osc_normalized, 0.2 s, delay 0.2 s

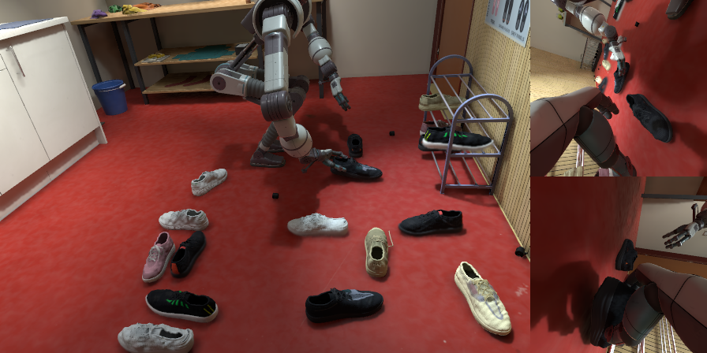R 472 -244 81, 88 -5 -47, 5 100 0, 62, tips 23 15 153, 29 99 155, 6 96 154. L 471 242 247, 58 1 -81, -1 100 1, 108, tips 21 6 153, 30 -122 155, 6 -122 155. Base. Camera 532 -2039 1109, -24 83 -51, 97 21 -11

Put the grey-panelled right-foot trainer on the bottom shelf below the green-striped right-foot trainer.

[-0.015, -0.089, 0.237, -0.004, -0.011, -0.031, 0.21, -0.007, -0.003, 0.001, 0.003, -0.003, -0.006, 0.000, 0.000, 0.000, 0.000, 0.000, 0.000, 0.000, 0.000, 0.000, -0.81, 0.000, 0.000, 0.000, 0.000, 0.000, 0.000, 0.000, 0.000, 0.000, 0.000, 0.000, 0.000]
